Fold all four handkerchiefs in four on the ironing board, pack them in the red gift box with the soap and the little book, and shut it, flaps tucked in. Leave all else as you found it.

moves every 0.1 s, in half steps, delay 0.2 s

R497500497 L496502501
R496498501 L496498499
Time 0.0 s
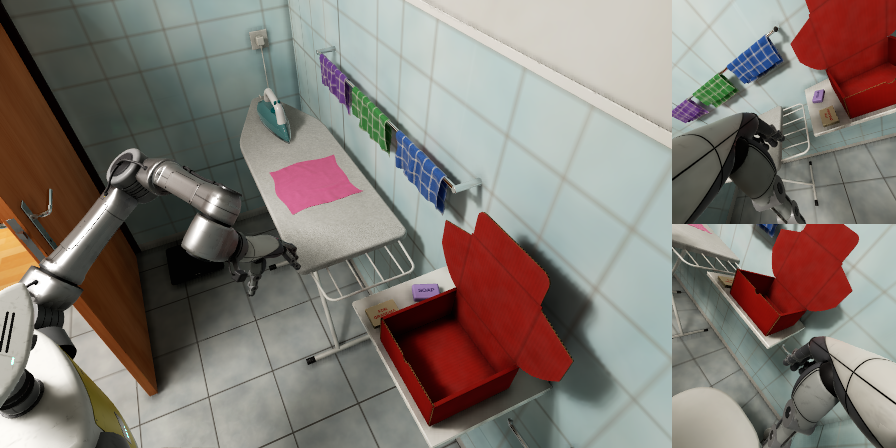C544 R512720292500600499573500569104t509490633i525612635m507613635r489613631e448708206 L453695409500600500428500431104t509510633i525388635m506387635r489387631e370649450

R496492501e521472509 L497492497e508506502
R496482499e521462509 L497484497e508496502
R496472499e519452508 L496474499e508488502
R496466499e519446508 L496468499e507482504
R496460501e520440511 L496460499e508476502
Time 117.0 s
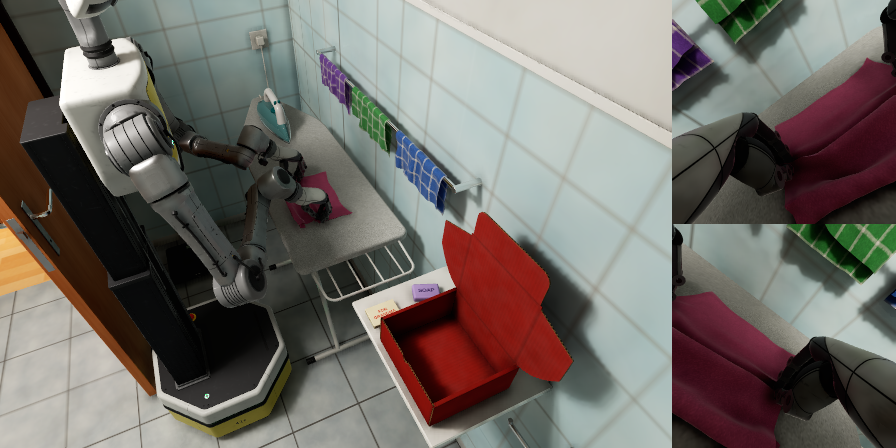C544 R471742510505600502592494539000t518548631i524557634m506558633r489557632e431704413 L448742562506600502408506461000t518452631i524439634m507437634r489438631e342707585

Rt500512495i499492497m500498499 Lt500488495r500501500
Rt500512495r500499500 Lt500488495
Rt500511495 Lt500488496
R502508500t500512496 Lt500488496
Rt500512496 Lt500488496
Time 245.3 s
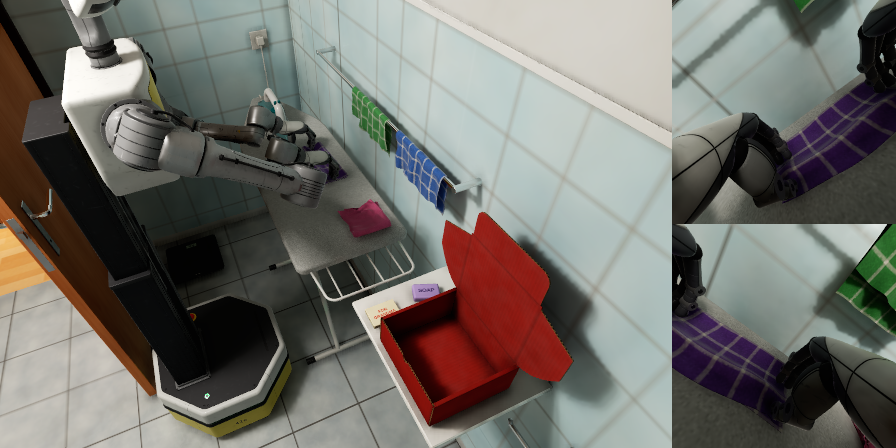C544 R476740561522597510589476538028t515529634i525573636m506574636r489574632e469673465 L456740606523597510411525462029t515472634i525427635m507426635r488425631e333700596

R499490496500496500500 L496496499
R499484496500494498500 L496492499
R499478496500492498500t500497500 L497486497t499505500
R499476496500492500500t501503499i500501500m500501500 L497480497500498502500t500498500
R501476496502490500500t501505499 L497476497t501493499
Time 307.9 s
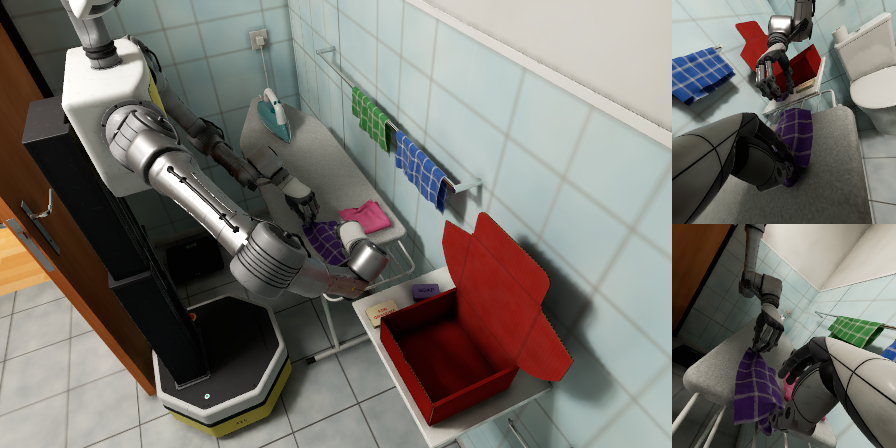C544 R492726460489590541479457588048t513519634i525583635m507583635r489584632e462635371 L462737501518598490417520552000t519449631i526437636m506443633r489444631e369706579

R494498499 L497500503t501487494
R496498499 Lt501487494
Rt500499500 Lt501487494
Lt501487494
Lt501487494
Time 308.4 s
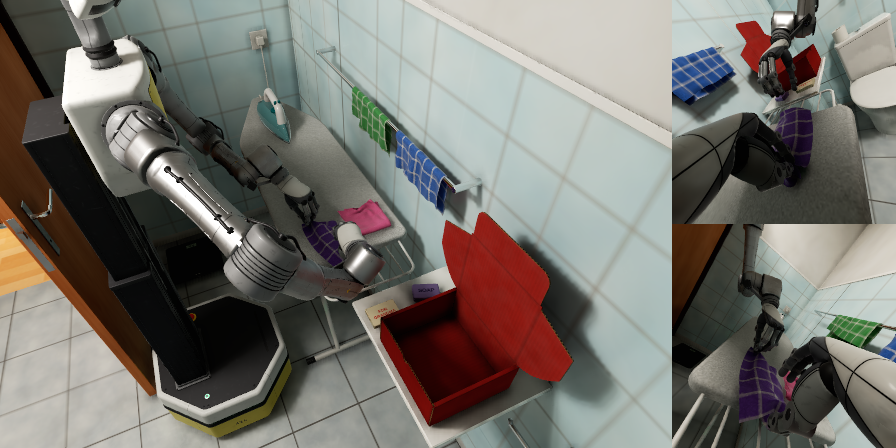C544 R492726459490591541480458588054t513516634i525586635m507586635r489586632e461635370 L462737501517598490417520552000t519449631i526437636m506443633r489444631e369706580

Lt501487494
Lt501487494
Lt501487494
Lt501487494
Lt501487494
Lt501487494
R495496503 Lt501487494
Lt501487494
Lt501487494
R498498501 Lt501487494
Lt501487494
R498500501m500501500r500501500 L498498501500502500500t501487494
R495508503500498498500 L495496505500504500500t501487494
R490518506500494498500t500499500i500501501m500501500 L489496510500508500500t501487494
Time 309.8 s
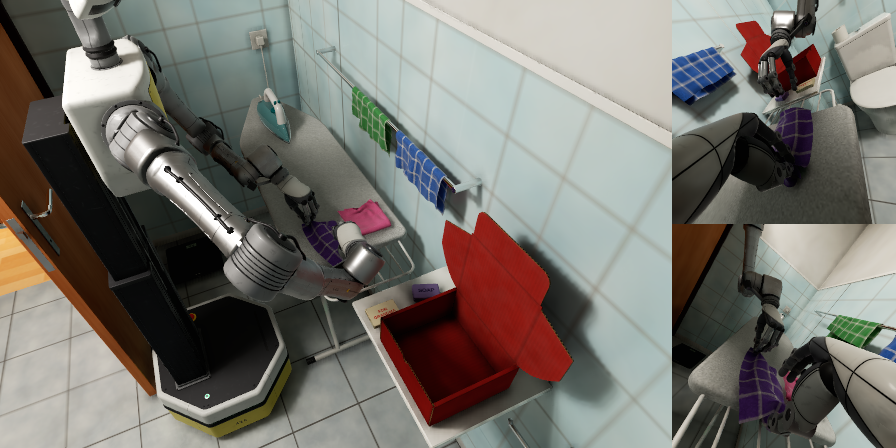C544 R491726459490591541479458588054t513516634i525586635m507586635r489587632e461635370 L462737501517598490417520552000t519449631i526437636m506443633r489444631e369706580

R485528511498492500500 L487496513500510500500t501487494
R485534513498490500500t500499500i500501500m500501500r500501500 L486496515498514500500t501487494
R485536513499488498500t500498500i500501500m500501500r500502500 L486496517498514500500t501487494
R485536511499490498500t500499500r500501500 L486496517498514500500t501487494
R486532509498490500500t500499500i500501500m500501500r500501500 L484496515500514500500t501487494
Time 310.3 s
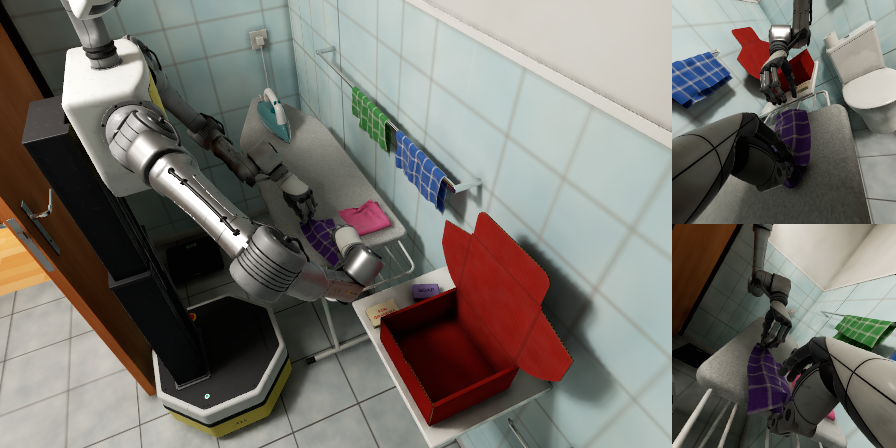C544 R489733461488591540473458587056t513515634i525587636m507588635r489588632e464641374 L459736504517598488422521559000t519449631i526437636m506443633r489444631e370702588

R486526507498492500500t500499500 L487496513500512500500t501487494
R492512506 Lt501487494
R495504503 L497498503t501487494
Lt501487494
Lt501487494
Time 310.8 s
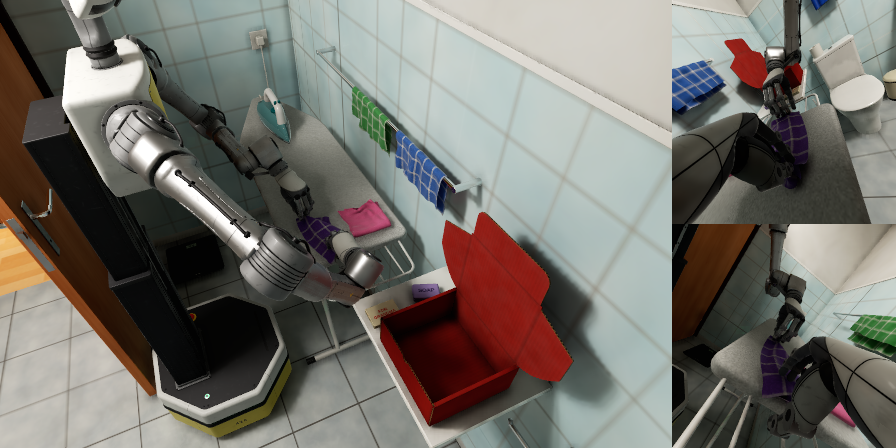C544 R487740463486591538467459585059t512513634i525588636m507588635r489589632e465645377 L457736507516598486428521566000t519449631i526437636m506443633r489444631e371699594

Lt501487494
Lt501487494
Lt501487494
Lt501487494
Lt501487494
Lt501487494
R495498503502500500500 Lt501487494
R495500505 Lt501487494
R494502507502500500500 Lt501487494
R494502509504500501500 Lt501487494
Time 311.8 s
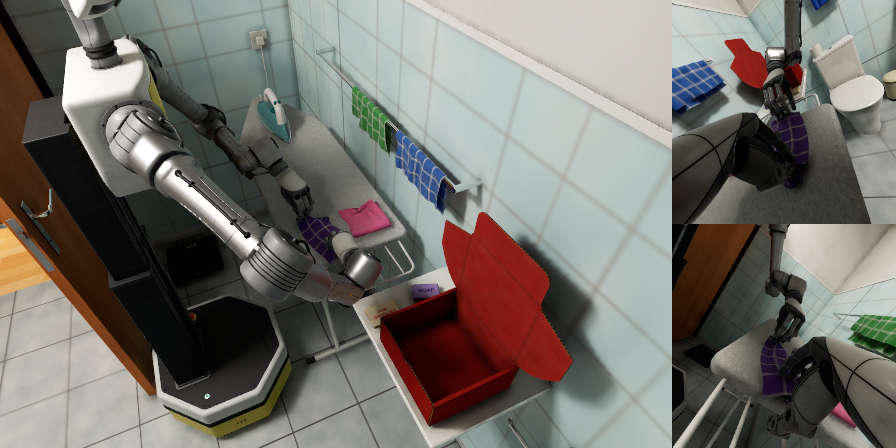C544 R486740463485591539468458585059t512513634i525588636m507589635r489589632e465646377 L457736507516598486427521566000t519449631i526437636m506443633r489444631e371699594

R491502510504500501500 Lt501487494
R489502510504500501500 Lt501487494
R489504512506500501500 Lt501487494
R489504514508500502500 Lt501487494
R489502514507500504500 Lt501487494
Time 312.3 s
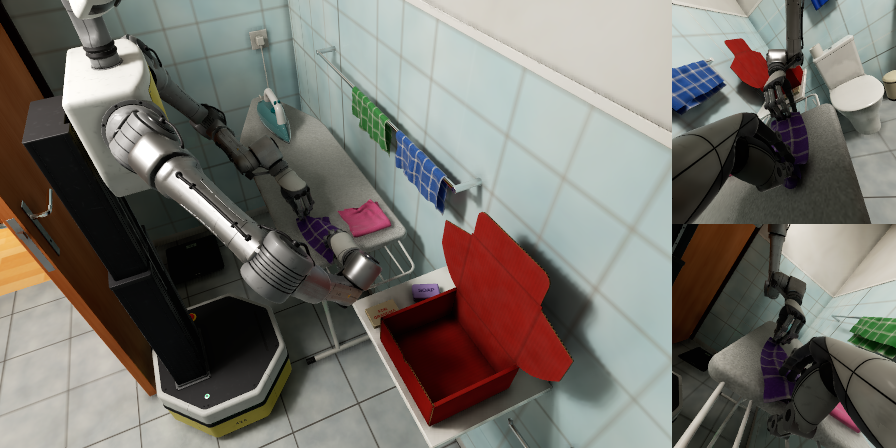C544 R485741466484589542468455583059t512513634i525588636m507589635r489589632e464648378 L457736507516598486427521566000t519449631i526437636m506443633r489444631e371699594

R491500514 Lt501487494
R492498517 Lt501487494
R492498517 Lt501487494
R492496515 Lt501487494
R493496511 Lt501487494
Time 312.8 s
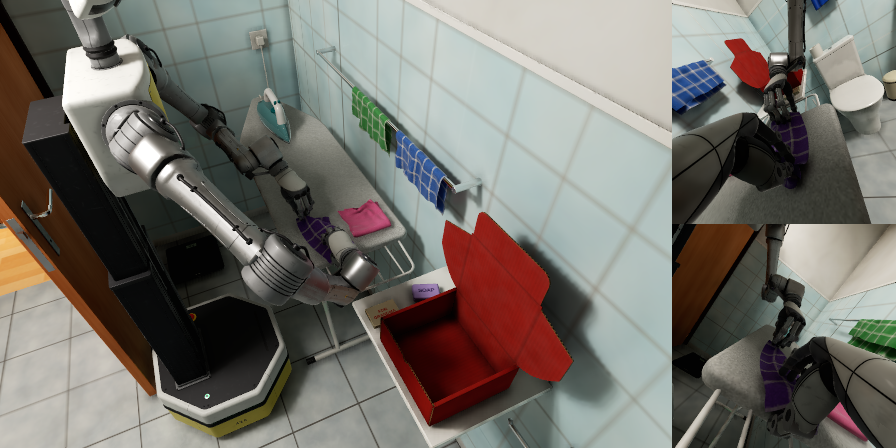C544 R482742470483587545469452582059t512513634i525588636m507589635r489589632e464651379 L457736507516598486427521566000t519449631i526437636m506443633r489444631e371699594

R494496509t500501500m500499500r500499500 Lt501487494
R494494507 Lt501487494
R494492507t500501500i500499500 Lt501487494
R497490505t500506500i499497500m500499500r500496500 Lt501487494
R497488505t501510500i499496500m500498500r500495500 Lt501487494
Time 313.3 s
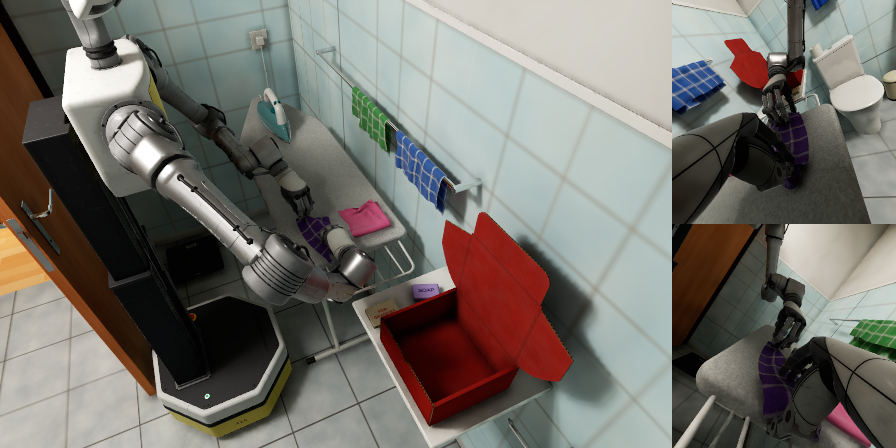C544 R482741471483588545469452582063t512509634i525588636m507588635r489588632e464651379 L457736507516598486427521566000t519449631i526437636m506443633r489444631e371699594

R497488505t501511500 Lt501487494
R497486503t501511500 L496498501t501487494
R497486503t501511500r500499500 Lt501487494
R497488505t501511500i500499500 Lt501487494
R495490505t501511499 Lt501487494
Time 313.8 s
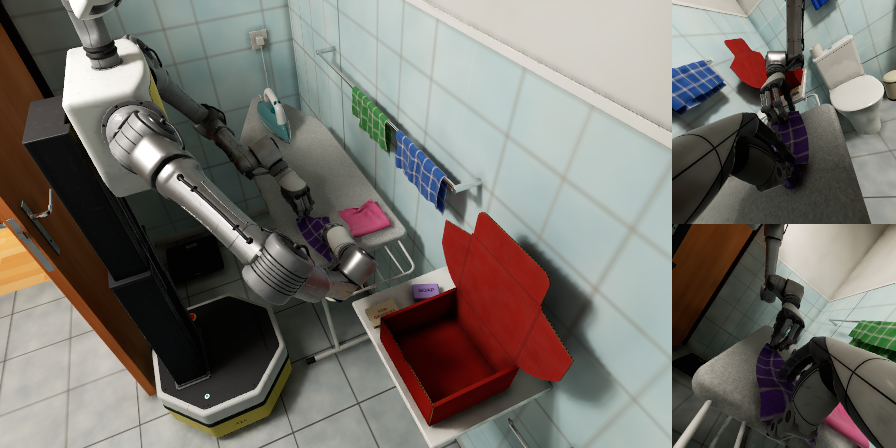C544 R482739471483588545469452582060t512509634i524584636m507586635r489583632e464650378 L457736507516598486427521566000t519449631i526437636m506443633r489444631e371699594

Rt501511499 Lt501487494
R497494503t501511499r500499500 Lt501487494
Rt501511499i500497499m500497499r500497500 Lt501487494
Rt501509500 Lt501487494
Rt501509500m500497500r500497500 Lt501487494
